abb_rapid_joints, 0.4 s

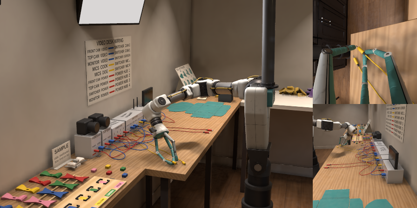R joints 85 35 -93 104 122 -76 98, 416 6 17, -53 37 -77, 63 -44 -64, 23, tips 0 -40 199, 6 3 200, -6 4 200. Torso joints 342. Base. Camera -146 1704 717, 35 -91 -22, -93 -36 0
MoveAbsJ [85.1,34.8,-93.4,103.7,121.8,-76.2,97.6], vmax, fine, tool0;
g_MoveTo 23.1;
Set_thumb [0.0,-40.1,199.5];
Set_index [5.8,3.3,199.7];
Set_middle [-6.2,3.6,199.8];
Set_torso [341.9];
Set_base [0.0,0.0,0.0];

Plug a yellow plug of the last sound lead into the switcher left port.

MoveAbsJ [85.1,34.9,-93.3,103.7,121.8,-76.2,97.5], vmax, fine, tool0;
g_MoveTo 19.2;
Set_thumb [0.0,-35.1,200.5];
Set_index [5.2,3.1,199.5];
Set_middle [-5.7,3.7,199.4];
Set_base [-0.1,0.0,0.0];
